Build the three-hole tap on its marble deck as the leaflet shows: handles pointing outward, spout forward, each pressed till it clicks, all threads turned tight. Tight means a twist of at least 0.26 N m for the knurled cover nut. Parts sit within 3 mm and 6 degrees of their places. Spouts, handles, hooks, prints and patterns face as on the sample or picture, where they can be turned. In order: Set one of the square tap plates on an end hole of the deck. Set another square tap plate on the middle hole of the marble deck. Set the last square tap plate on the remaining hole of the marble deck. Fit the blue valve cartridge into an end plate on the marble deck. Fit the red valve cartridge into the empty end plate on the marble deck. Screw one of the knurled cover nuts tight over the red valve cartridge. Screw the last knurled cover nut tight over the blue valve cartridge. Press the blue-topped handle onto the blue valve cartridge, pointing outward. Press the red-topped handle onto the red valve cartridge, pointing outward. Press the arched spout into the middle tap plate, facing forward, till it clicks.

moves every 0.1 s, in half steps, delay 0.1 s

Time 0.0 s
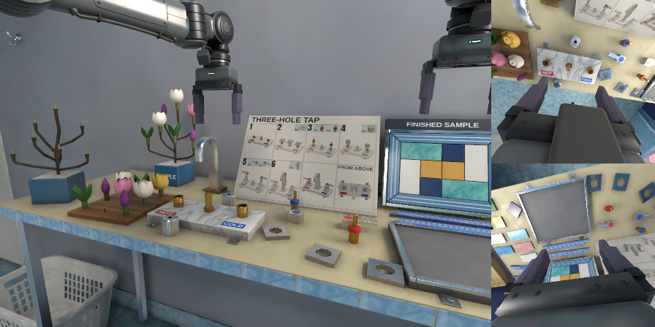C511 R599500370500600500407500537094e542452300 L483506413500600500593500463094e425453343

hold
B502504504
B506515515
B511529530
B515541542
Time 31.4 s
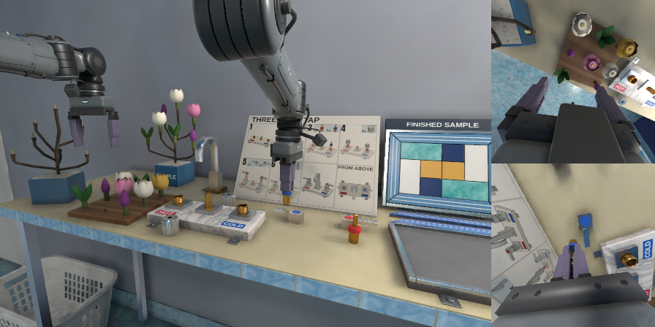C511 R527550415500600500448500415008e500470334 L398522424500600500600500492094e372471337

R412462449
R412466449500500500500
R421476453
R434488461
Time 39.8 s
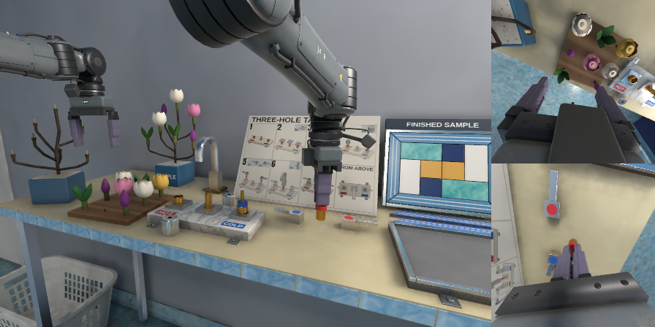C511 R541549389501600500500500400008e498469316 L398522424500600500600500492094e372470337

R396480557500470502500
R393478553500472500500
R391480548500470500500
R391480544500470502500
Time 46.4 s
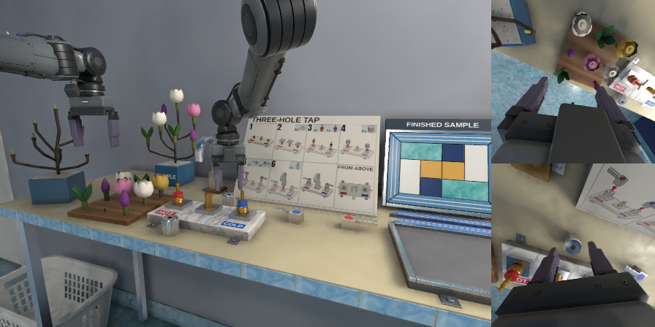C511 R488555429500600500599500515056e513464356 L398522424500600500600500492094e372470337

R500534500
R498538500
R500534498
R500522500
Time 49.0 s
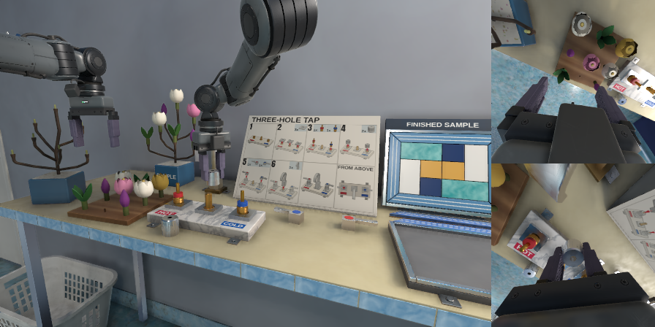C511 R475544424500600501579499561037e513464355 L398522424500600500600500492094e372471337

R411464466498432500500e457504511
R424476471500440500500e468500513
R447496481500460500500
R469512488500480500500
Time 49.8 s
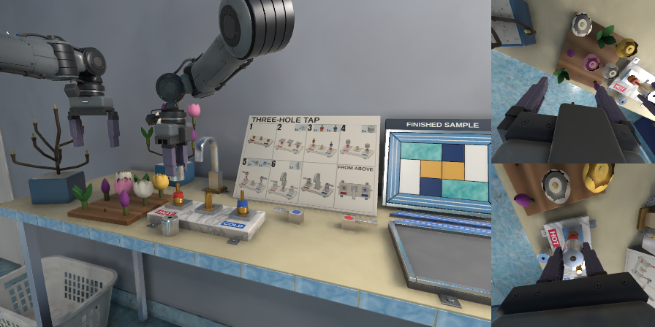C511 R455540416500600501537499593037e505465357 L398522424500600500600500492094e372471337

hold
R500514500
R500528500498500500500
R500536500
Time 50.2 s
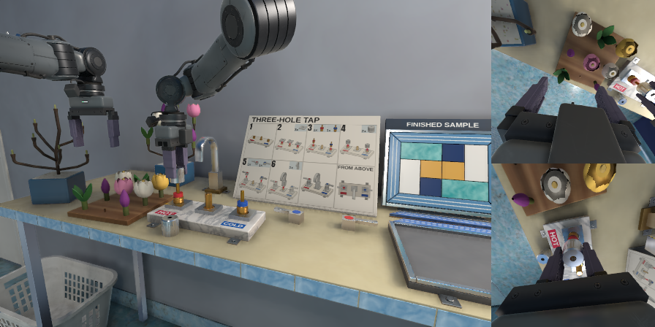C511 R455542415500600500537500593037e506464358 L398522424500600500600500492094e372471337

R500536500
R500530498
R500524500
R500522502e506494511
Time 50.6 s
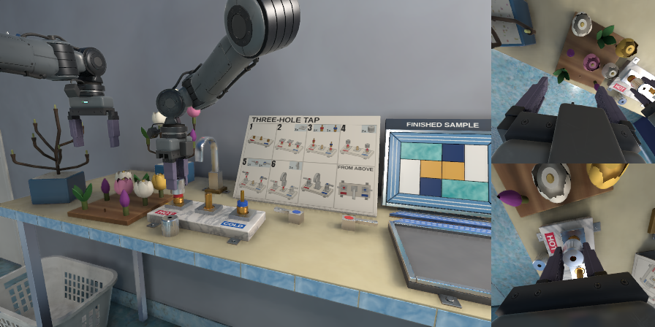C511 R455549415500600499537500593037e508463360 L398522424500600500600500492094e372471337

R500522500e507492515
R500520500e505492513
R500516500e502494512
R502508502
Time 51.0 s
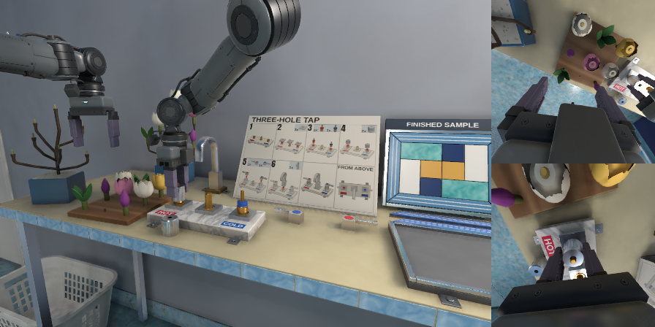C511 R455554415500600500537500593037e508462363 L398522424500600500600500492094e372470337

R502502500
hold
hold
R500502500500524500500
R500502500500552500500
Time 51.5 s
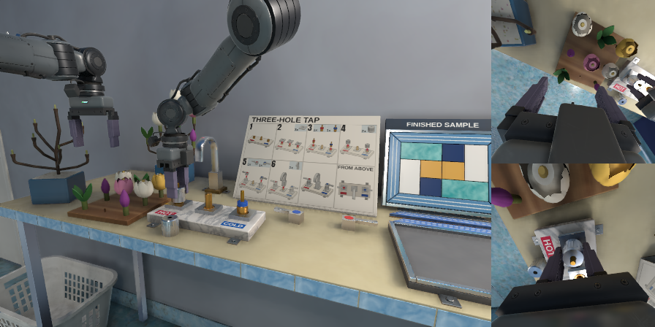C511 R455554416500600500537500593037e509462364 L398522424500600500600500492094e372471337

R500502500500576500500
R500502500500594500500e480522453
R500502500500604500500
R500502500500606500500
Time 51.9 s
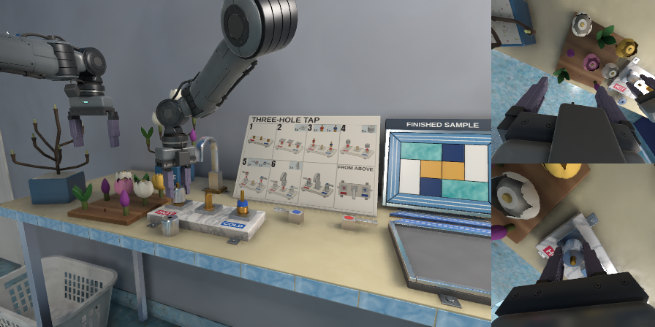C511 R455554416500600500579500562037e506465357 L398522424500600500600500492094e372471337

R500502498500606500500
R500502498500606500500e472512453
R500502498500606500500
R500502498500604500500
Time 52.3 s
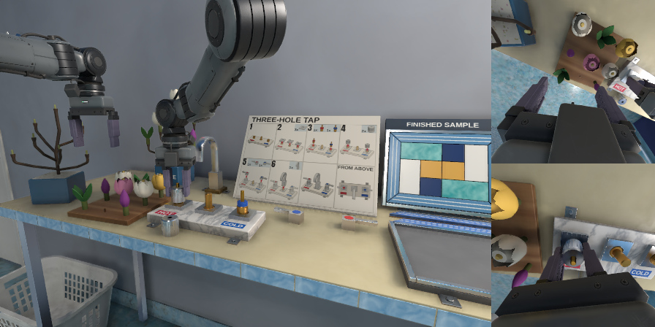C511 R455554416500600500599500487037e500468347 L398522424500600500600500492094e372471337

R500502498500604500500
R500502498500606500500
R500502498500606500500
R500502498500606502500
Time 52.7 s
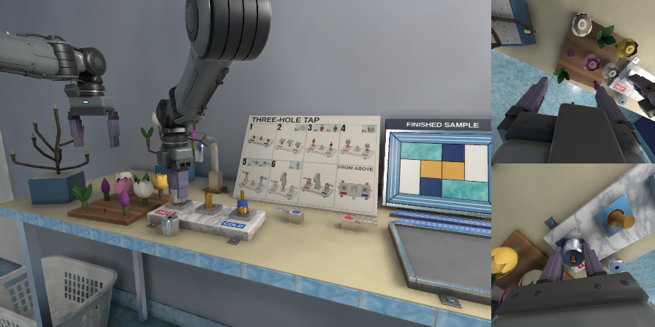C511 R455555416500600500561500421037e495470340 L398522424500600500600500492094e372470337

R500502498500606502500e459500482
R500502498500604502500
R500502500500604502500
R500502500500606502500
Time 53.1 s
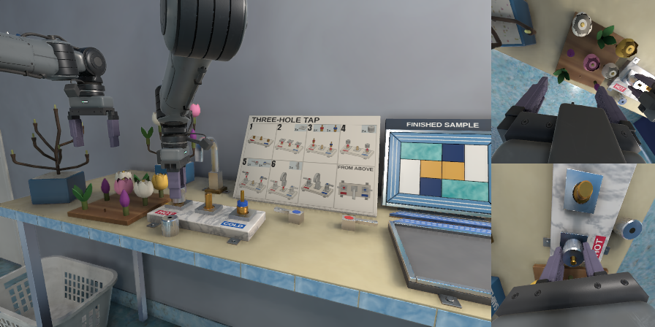C511 R455555416500600500487500401037e487470337 L398522424500600500600500492094e372470337

R500502500500606502500
R500502500500604500500
R500502500500606500500e476496501
R500502500500606500500e494500499
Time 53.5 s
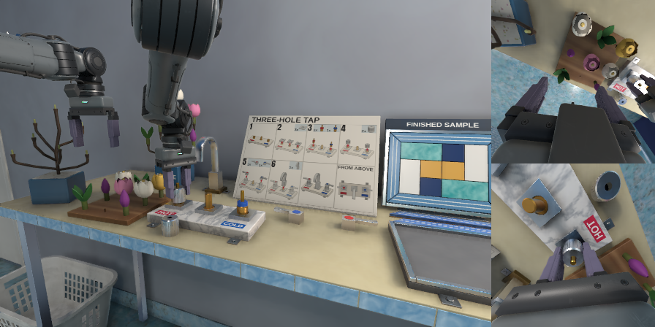C511 R455555415500600500420500439037e479468336 L398522424500600500600500492094e372470337

R500502500500604500500e500502498
R500502500500606500500e502500498
R500502500500606500500e502500500
R500502500500604500500e502500500
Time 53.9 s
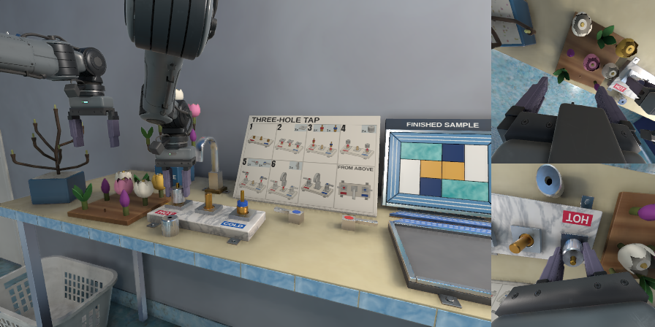C511 R455555415500600500401500515037e478468336 L398522424500600500600500492094e372471337

R500502500500602500500e500500498
R502502500500604500500e496498499
R502502500500604500500e496500499
R502502500500604500500e500500500
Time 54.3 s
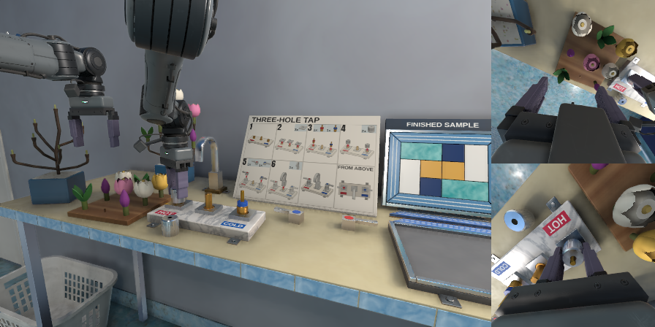C511 R455555415500600500441500580037e478468336 L398522424500600500600500492094e372470337

R502502500500604500500e502500500
R502502500500604500500e502500500
R502502500500604500500e502502500
R502502498500604500500e502502500
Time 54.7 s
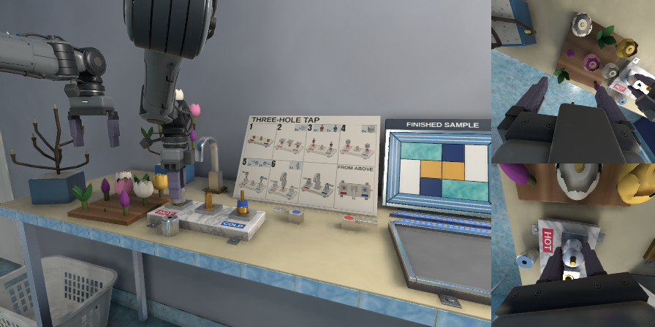C511 R455555416500600500515500599037e478468336 L398522424500600500600500492094e372470337

R502502498500604500500e502500500
R502502498500600500500e498498500
R502502498500580500500e496500501
R502502498500558500510e498500500
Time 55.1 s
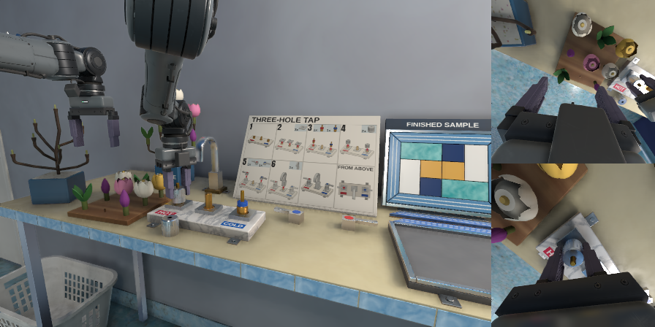C511 R455555416500600500580500559037e478468336 L398522424500600500600500492094e372470337

R502502498500532500500
hold
hold
R500502500500500500500
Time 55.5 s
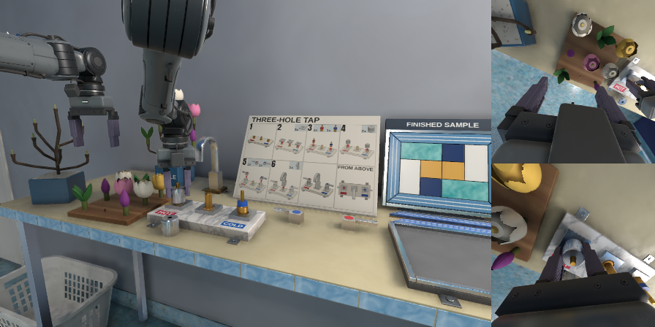C511 R455555415500600500594500535046e477468336 L398522424500600500600500492094e372470337

hold
hold
hold
hold
R498498500500474500500
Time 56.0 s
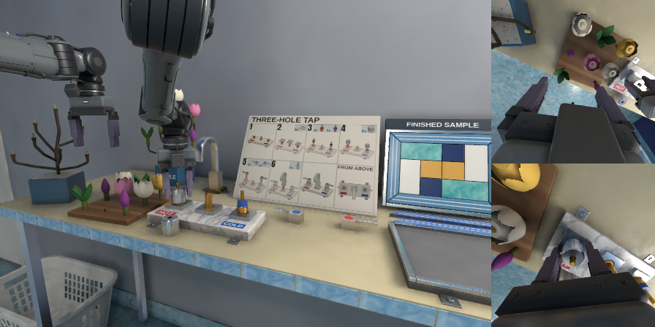C511 R455555415500600500594500535047e477468336 L398522424500600500600500492094e372470337

R500500500500446500500
R502500502500420500500e539508500
R500500500500402500500
R502500500500394500500
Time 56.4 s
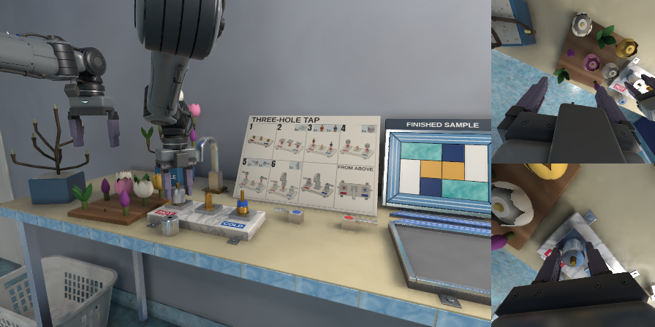C511 R455555416500600500575500567047e482469336 L398522424500600500600500492094e372470337

R500500498500392502500
R500500500498392500500
R500500500498394500500
R498500502500394502500e535498521
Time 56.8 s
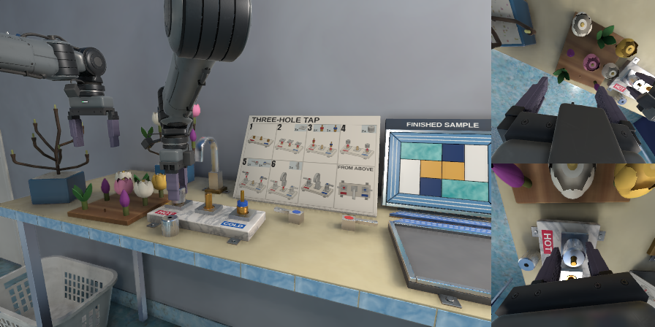C511 R455555415500600500502500600047e490470338 L398522424500600500600500492094e372471337

R500502500500394502500
R502500500500394500500
R500500500500394500500
R500500500498392500500
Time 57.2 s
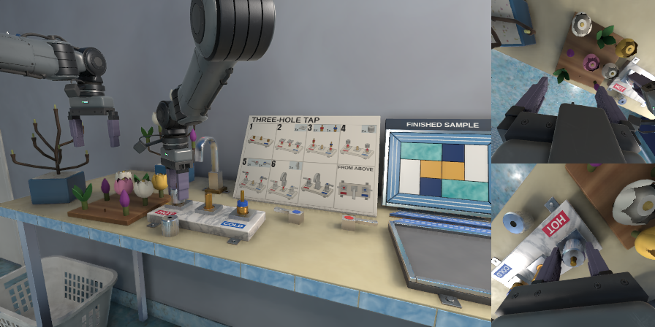C511 R455555415500600500428500570047e497469343 L398522424500600500600500492094e372471337

R500500500498392500500e528488545
R498500500500394502500
R500500500500394500500
R500500500498394500500
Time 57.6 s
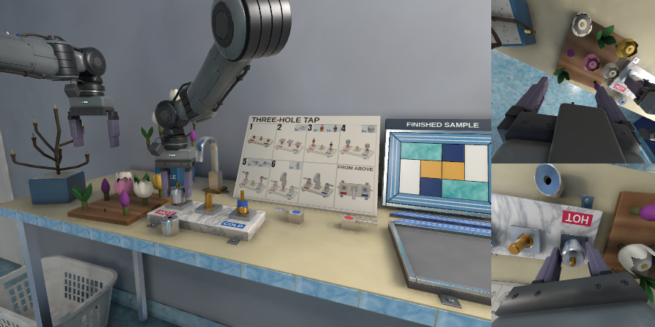C511 R455555415500600501400500495047e504467352 L398522424500600500600500492094e372471337

R498498502498394500500
R500500500500394500500
R500500500500392500500
R502500500500394500500
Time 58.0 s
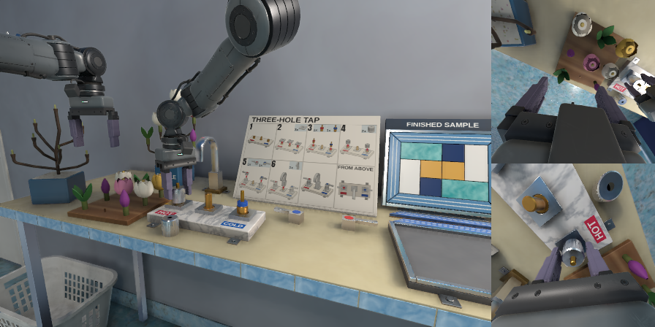C511 R455555415500600500436500423047e509462363 L398522424500600500600500492094e372471337

R500500502500394500500
R500500500498394500500
R500500500500394500500
R500500500500392500500
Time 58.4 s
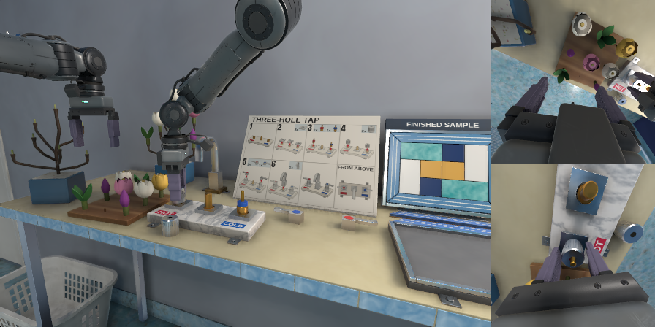C511 R455555415500600500512500401047e511456373 L398522424500600500600500492094e372471337

R500500498500392500500
R498498500500392500500
R500500500500392500500
R498500500500394500500
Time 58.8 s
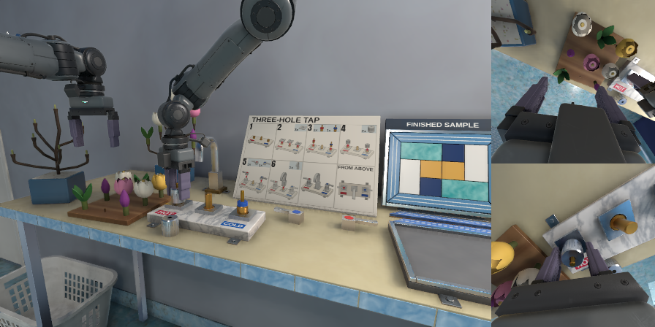C511 R455555415500600500581500442047e512450381 L398522424500600500600500492094e372471337

R498500500500398500500
R500498500500416500500
R500498500500440500479
R500500500500468500500
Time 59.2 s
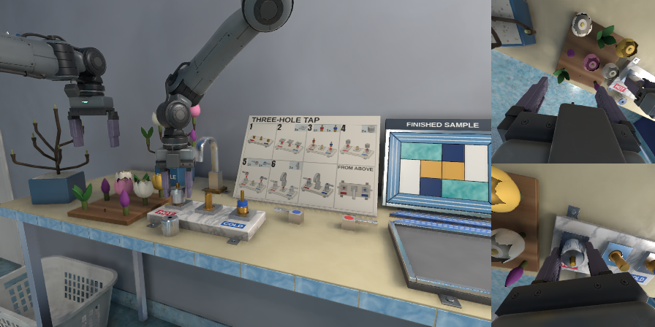C511 R455555415500600500599500512047e511444388 L398522424500600500600500492094e372471337

hold
R500500500500498500500
hold
hold
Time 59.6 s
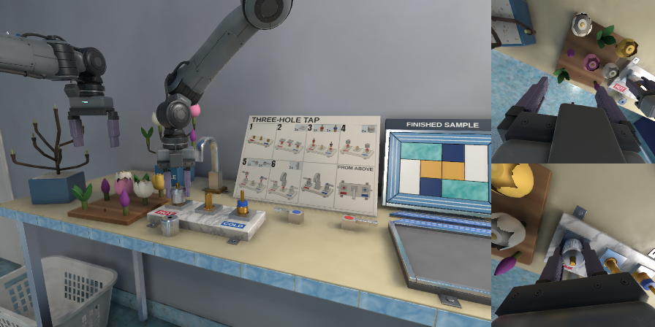C511 R455555415500600500596500527037e511442389 L398522424500600500600500492094e372471337

hold
hold
R500500500500524500500
R500500500500552500500
R500500500500576500500e503516483
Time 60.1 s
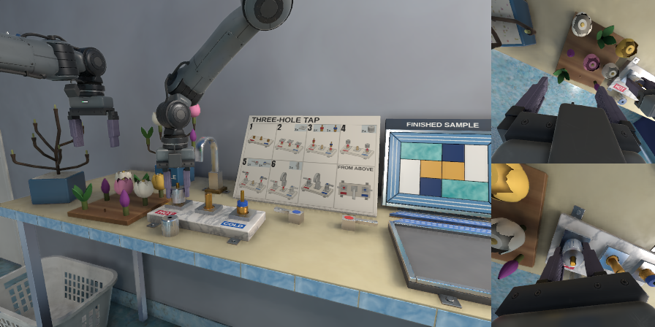C511 R455555415500600500599500515037e511443389 L398522424500600500600500492094e372471337

R500500500498594500500
R500500500498600500500
R500500500500602500500
R500500500500602500500
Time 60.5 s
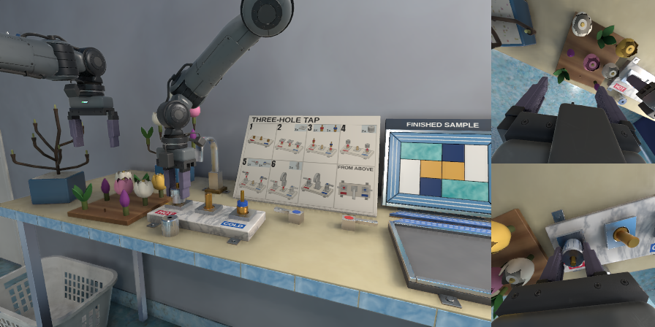C511 R455555415500600500585500447037e512448384 L398522424500600500600500492094e372471337

R502500500500602500500
R502500500500602500500
R502500500500602500500
R502500500500602500500
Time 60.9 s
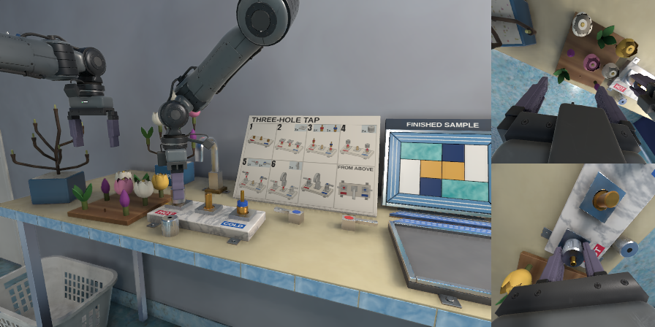C511 R455555416500600500522500403037e512454376 L398522424500600500600500492094e372471337

R502500500500602500500
R502500500500602500500
R502500500500602500500
R502500500500602500500
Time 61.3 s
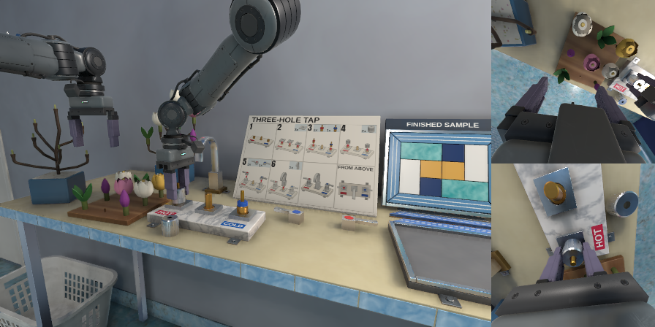C511 R455555416500600500447500415037e510460367 L398522424500600500600500492094e372471337

R502500498500602500500
R502500498500602500500
R500500498500602500500
R500500498500602500500
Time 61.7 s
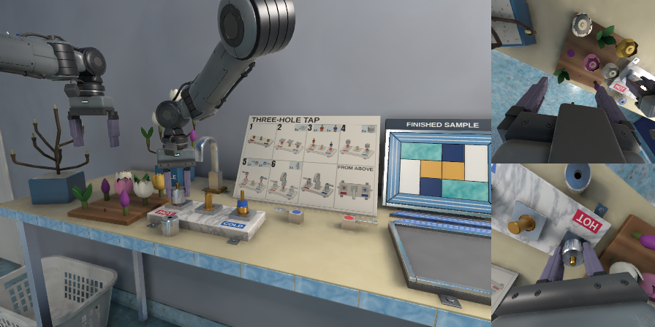C511 R455555416500600500403500477037e505465356 L398522424500600500600500492094e372471337

R500500498500602500500
R500500498500602500500
R500500498500602500500e476508466
R500500498500602500500
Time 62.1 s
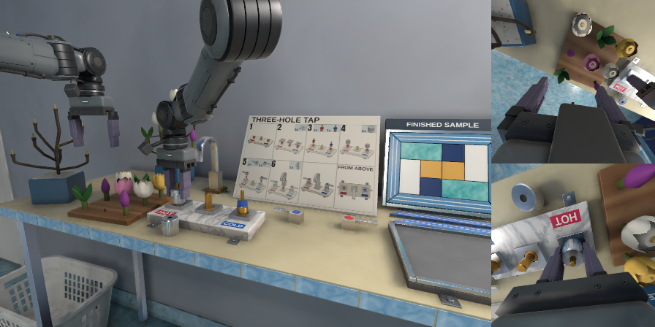C511 R455555416500600500415500552037e499468346 L398522424500600500600500492094e372470337

R500500498500602500500
R500500498500604500500
R500500498500604500500
R500500498500602500500
